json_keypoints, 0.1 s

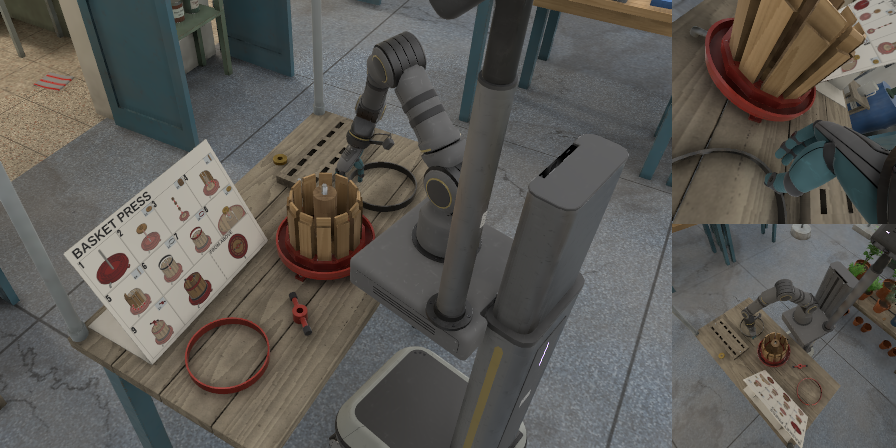R 413 -96 62, -8 -26 -96, 29 92 -27, 22, tips 13 22 105, 17 57 105, 4 57 105. Base. Camera -390 820 1108, 49 -52 -70, -73 -69 0
{"arm": {"points": [423.2, -64.6, 177.3, 406.9, -115.1, 67.7, 419.1, -76.8, 56.2], "thumb": [13.0, 22.4, 104.9], "index": [17.5, 56.5, 105.3], "middle": [3.8, 57.1, 105.4]}, "base": [0.0, 0.0, 0.000]}

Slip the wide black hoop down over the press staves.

{"arm": {"points": [423.7, -65.0, 165.1, 407.4, -115.4, 55.4, 419.6, -77.3, 44.0], "thumb": [12.9, 23.3, 104.9], "index": [17.6, 57.0, 105.3], "middle": [3.8, 56.1, 105.4]}, "base": [-0.1, -0.1, 0.000]}
